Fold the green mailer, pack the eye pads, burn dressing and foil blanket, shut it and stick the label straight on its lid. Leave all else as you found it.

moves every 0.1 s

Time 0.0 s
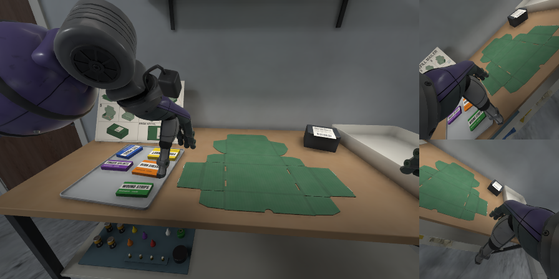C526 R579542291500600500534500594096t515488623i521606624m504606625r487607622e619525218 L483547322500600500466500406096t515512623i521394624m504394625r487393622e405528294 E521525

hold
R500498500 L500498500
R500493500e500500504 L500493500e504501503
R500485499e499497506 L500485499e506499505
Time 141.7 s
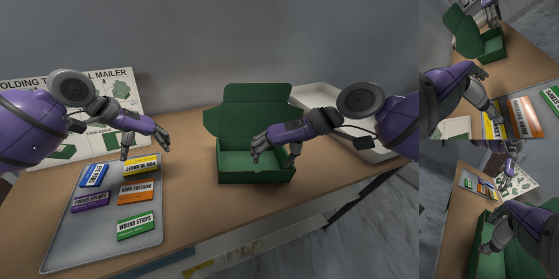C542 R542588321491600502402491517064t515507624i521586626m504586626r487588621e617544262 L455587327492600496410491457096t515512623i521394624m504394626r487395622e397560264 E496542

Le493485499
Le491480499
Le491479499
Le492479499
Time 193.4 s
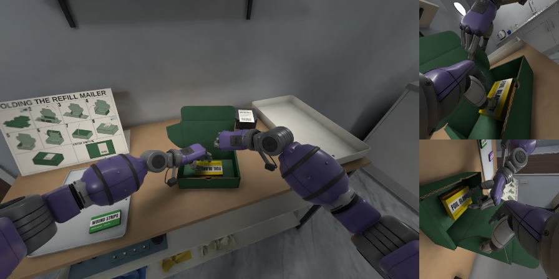C542 R515608362494560579400501491036t515511625i515579625m506543574r490540566e584589270 L495630353536589527428545447014t515474624i515433625m507457575r490460566e413580274 E500542

R488501503498480500500t501506499 Lt499523502
R486501509497481500500
R484500516497482500500t501506500
R484500522498485500500t500507500
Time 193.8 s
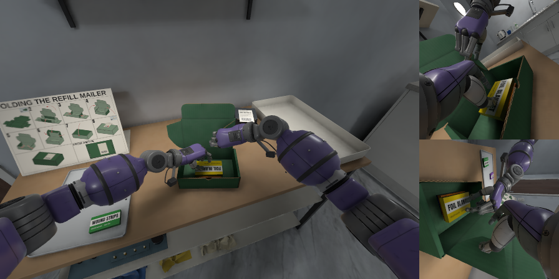C542 R508608366471563572407500463033t517514624i515579625m506543574r490540566e580583278 L495630353536589527428545447014t515473624i515433625m507457575r490460566e413580274 E500542

R485500525499490500500t499506500 Lt499523501
R489500521t498504500
R494501512t497501500
R501501500 Lt498523501
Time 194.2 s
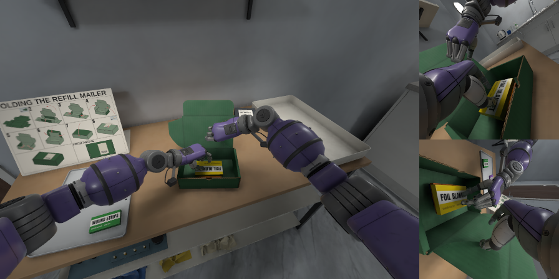C542 R505608372467563570410500457028t517518624i515579625m506543574r490540566e572579285 L495630353536589527428545447013t515473624i515433625m507457575r490460566e413580274 E500542

R508501484t497499500
R516501472t497498500
R523502467t498496500
R529501470499501500500t498496500 Lt498523501
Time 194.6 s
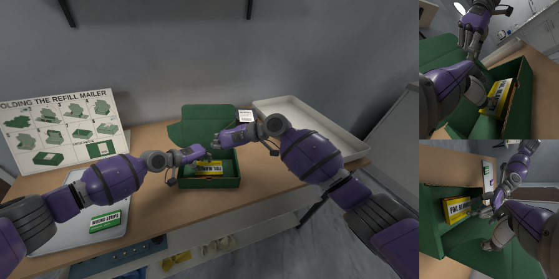C542 R512608361467563571409500458030t514517624i515579625m506543574r490540566e581583278 L495630353536589527428545447013t515473624i515433625m507457575r490460566e413580274 E500542

R537501476499503500500t499496500
R542501481500504500500t500498500 Lt498522501
R546501483501504500500t501499500
R538501487501503500500
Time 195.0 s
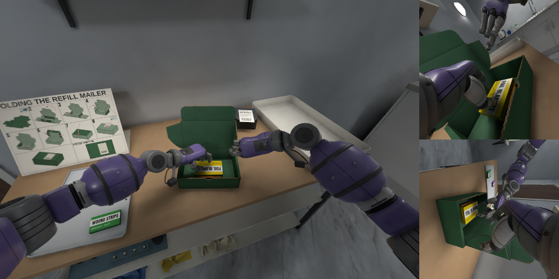C542 R529608353471562573407501463032t514514624i515579625m506543574r490540566e595583266 L495630353536589527428545447013t515473624i515433625m507457575r490460566e413580274 E500542

R522501493500502500500t501500500
hold
Lt499521502
hold
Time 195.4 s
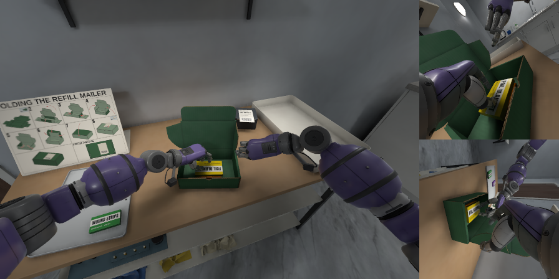C542 R533608352472562573407501464032t515514624i515579625m506543574r490540566e599582262 L495630353536589527428545447013t515473624i515433625m507457575r490460566e413580274 E500542

hold
hold
R499502501
hold
R500502501 Lt498521502
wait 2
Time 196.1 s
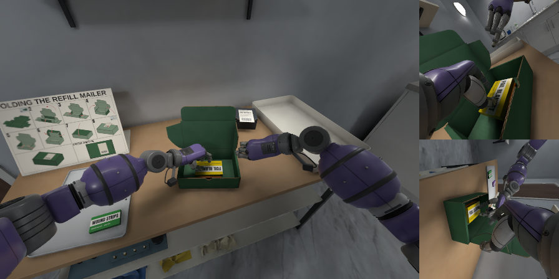C542 R532608352472562573407501464032t515514624i515579625m506543574r490540566e598582262 L495630353536590527428545447013t515473624i515433625m507457575r490460566e413580274 E500542

Rt501502500i500499500 L498503497t498524501i500497500
Rt501507500i500493500 L498491497t498531500i500491500
Rt500512500i500488500 L498471498t499535498i500488500
Rt500502500i500498500 L497455497500501500500t500527496i500491500
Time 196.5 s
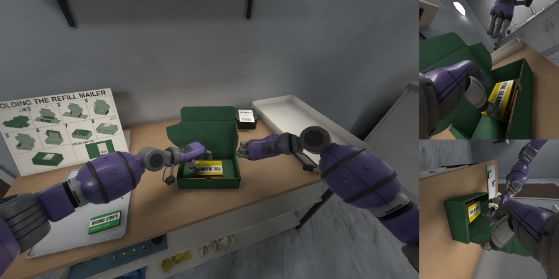C542 R532608351472563573407501464023t515520624i515574625m506543574r490540566e599582262 L494625351535590526427543447043t514499625i515425625m507457575r490460566e411577274 E500542

Rt500511498i501490498m500500498r500500498 L486451495500504500500t501497499
Rt500501500i500497500m500501500r500499500 L472462491499509501500t501482501
Rt500503500m500500501r500499500 L458478489499515501500
Rt500501500i499500500m500500501r500500501 L450491487500519501500t501487501
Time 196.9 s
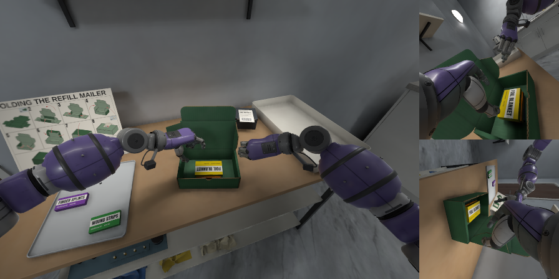C542 R532608352472562573407501464015t515526624i516568625m506544573r490540566e599582262 L487610349536590523423543453041t514495624i515421625m507457575r490460566e401569272 E500542

Rt501514497i501487497m500500498r500501498 L452497488503519502500
Rt500501500i500499500m500500499r500501500 L462498493507517503500t500497500
Rt500507498i501492498m500500499r500500499 L472500500510515505500
Rt499493502i499506502m500500502r500500501 L480501504513514506500
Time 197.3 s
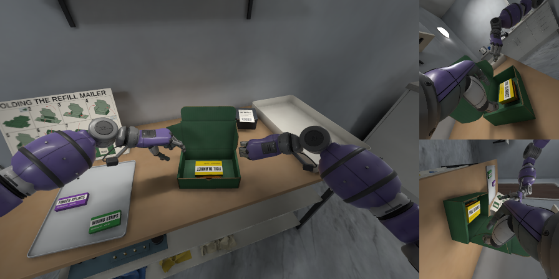C542 R532608352472562573407501464007t515531623i516563624m506544573r490540565e599582262 L468608345537590521411541480032t515486625i515421625m507457575r490460566e397569267 E500542

Rm500500501 L486501506515512507500
L488501508516510507500
L490502508516510506500
L492502509515509506500
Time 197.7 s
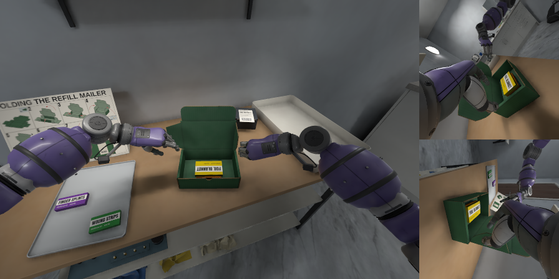C542 R533608352472562573407501464013t515527624i515567626m506544574r490540566e599582262 L463607349533587536406535503032t515486624i515421625m507457575r490460566e398569268 E500542

L493502509516509507500e501498502
R499501500499501501500 L493501510517509507500e500498502
R493501500494504504500 L492501509517509506500
R487501500490508507500 L493503509516508506500
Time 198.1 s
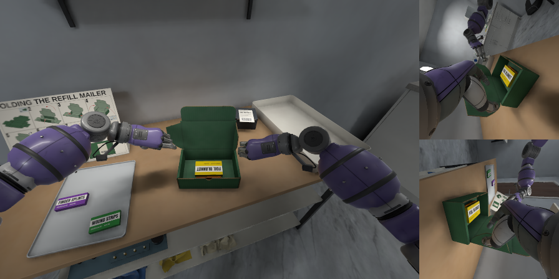C542 R531609351472564571406497466014t515526624i515567626m506544574r490540566e598583262 L459608353531580551405523522032t515486624i515421625m507457575r490460566e398569268 E500542

R484499502488510508500 L493502510516508506500
R484500501487511508500 L493502510516508506500
R484500501486511508500 L493502510517509507500
R484500501487511509500 L494502509516508506500
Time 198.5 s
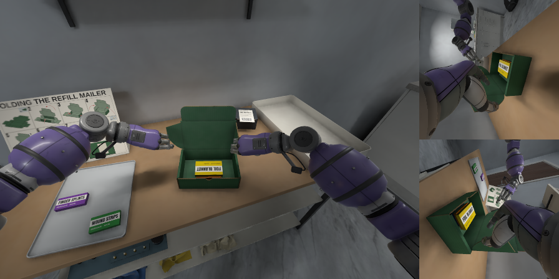C542 R525609351475574563403482483014t515526624i515567626m506544574r490540566e595584264 L456608358531569565408507537032t515486624i515421625m507457575r490460566e399570268 E500542

R483500502487510509500 L496502506510505504500
R484501501487510508500
R484500502487511508500
R485501501487511508500
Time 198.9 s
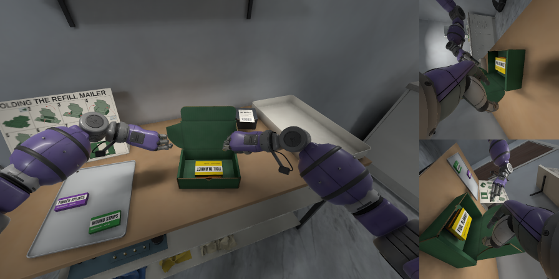C542 R518609352474582552405469502014t515526624i515567626m506544574r490540566e591586266 L456608360532564570409500542032t515486624i515421625m507457575r490460566e400571269 E500542

R484501501487511509500
R485501501487510509500
R484501502487510509500
R485501502487511508500
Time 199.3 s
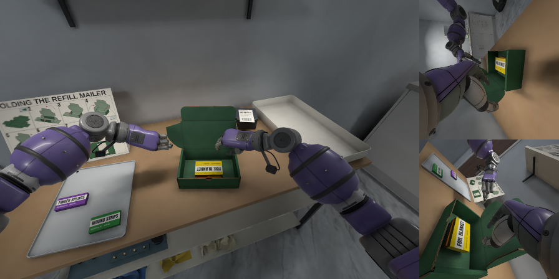C542 R512609352471587539411460523014t515526624i515567626m506544574r490540566e586588268 L455608360532564570409500542032t515486624i515421625m507457575r490460566e400571269 E500542

R484502501487511508500
R485504501488511508500
R485511501488510508500
R487519501489508507500
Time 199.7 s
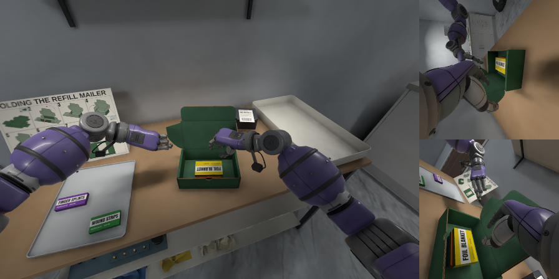C542 R505611352466590528421456544014t515526624i515567626m506544574r490540566e581591269 L455608360532564570409500542032t515486624i515421625m507457575r490460566e400571269 E500542

R492527500493505505500
R497531500 L500500500
R500534500500501500500
R500532500
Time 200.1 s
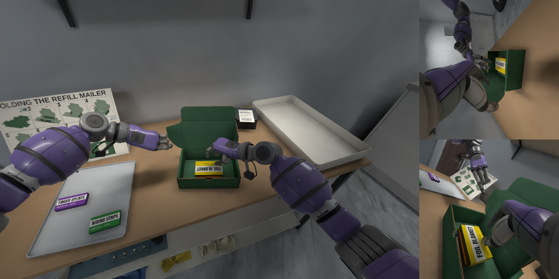C542 R503622352463590524425456550014t515526624i515567626m506544574r490540566e577594267 L455608360532564570409500542032t515486624i515421625m507457575r490460566e400571269 E500542

R499525500
R499516500
R499510501
R500512500
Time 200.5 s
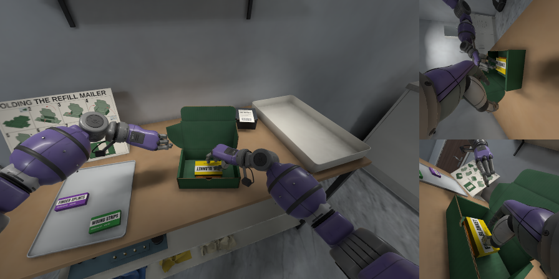C542 R503630352463590525426456550010t515530623i515567626m506544574r490540566e575596266 L455608360532564570409500542032t515486624i515421625m507457575r490460566e400571269 E500542

R499511500t500495501
R499510500t500492502
Rt500489503
Rt500487503
Rt499485504
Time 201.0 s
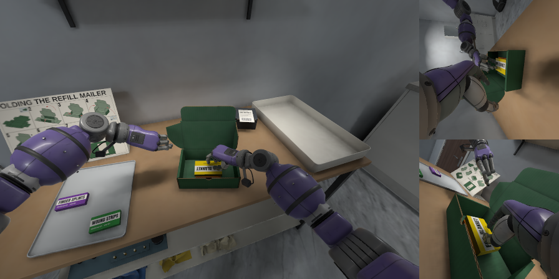C542 R503631353463590525426456550005t516535622i515567626m506544574r490540566e574596266 L455608360532564570409500542032t515486624i515421625m507457575r490460566e400571269 E500542

Rt499483504
Rt499481504 L499499502
Rt499480503
Rt499478503
Rt499477503 L500500502
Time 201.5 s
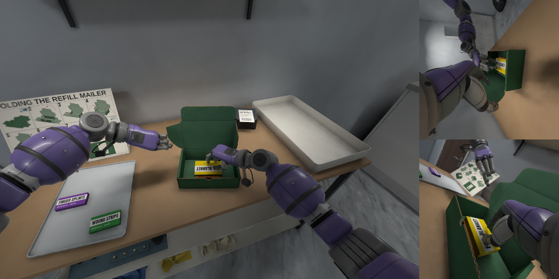C542 R502631353463589525426455550007t516533623i515567626m506544574r490540566e574596266 L455608360532564570409500542032t515486624i515421625m507457575r490460566e400571269 E500542

Rt499476503
Rt499475503
Rt499474503 L501500508499503501500
Rt499473502 L503500522498509501500
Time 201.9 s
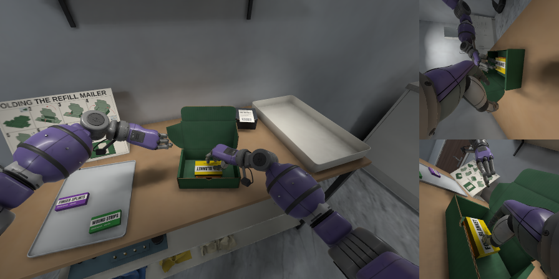C542 R502630353463589525426455550009t515531624i515567626m506544574r490540566e574596267 L456608362534565568410500545032t515486624i515421625m507457575r490460566e401571271 E500542

Rt499473502 L507500531497512501500
Rt499472502 L511500532497512502500
L515500523
Rt498471501 L520499510500497501500
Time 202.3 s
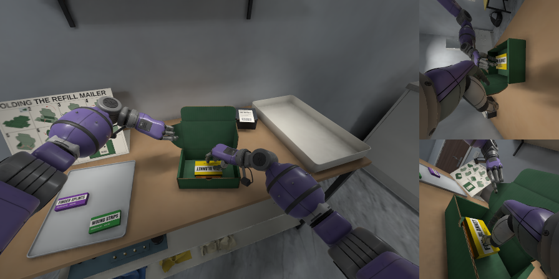C542 R502630353463589525426455550010t516530624i515567626m506544574r490540566e574596266 L460608372542567561417500556032t515486624i515421625m507457575r490460566e417566287 E500542

Rt498471501 L519501500502488500500e485511485
Rt498470501 L512500495503483499500
Rt498469501 L508500494504481498500
L506501494504481498500
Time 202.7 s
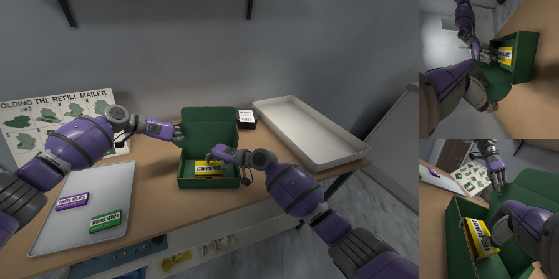C542 R502630353463589525426455550011t515529624i515567626m506544574r490540566e574596267 L465608371528565571407499538032t515486624i515421625m507457575r490460566e410570279 E500542

Rt498469501 L506501494504482498500
L507500494503481499500
Rt498468501 L508500495502481499500
L509500495501482499500i500501500
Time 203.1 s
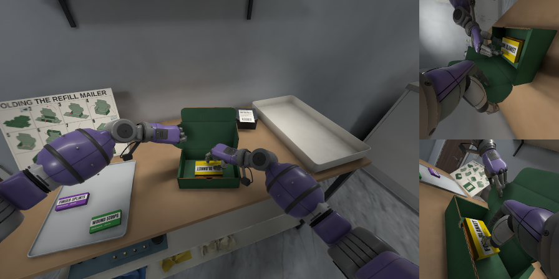C542 R502630353463589525426455550012t515528624i515567626m506544574r490540566e574596267 L466608369508561578401499511035t514489624i515421625m507457575r490460566e404572272 E500542

L511500495501482499500t501493500i500505500m500500498r500500499
L513500495501482500500t502488499i501509499m500500497r500500497
L517500495500482500500t502485499i501510499m500500497
L521500494499482499500t501496500i500495500m500500501r500500501
